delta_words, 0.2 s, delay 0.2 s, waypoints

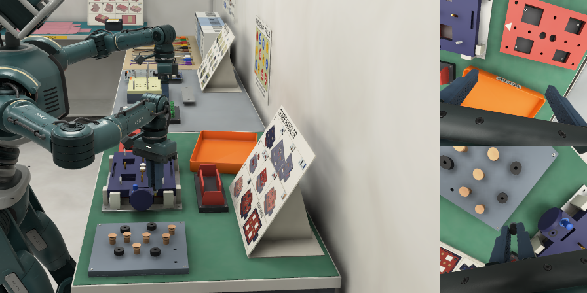R -157 649 1499, 0 100 -1, -82 0 57, 12. L -174 565 2033, 1 100 -1, -11 1 99, 110. Base. Camera 763, 1 34 94, 100 -2 0

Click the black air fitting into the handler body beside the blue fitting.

R left 27 down 13 away 85 tipaway 1 close 11 L left 1 away 1 tipnear 1 B500500500
